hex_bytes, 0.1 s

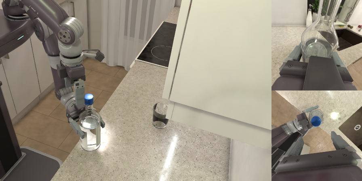R -162 536 651, -1 100 1, 51 1 -86, 94. L -106 723 659, 64 18 -75, -76 1 -65, 84. Camera 857, 6 62 79, 100 -9 0

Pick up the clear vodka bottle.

8008008008008008000007BB844824800800800382
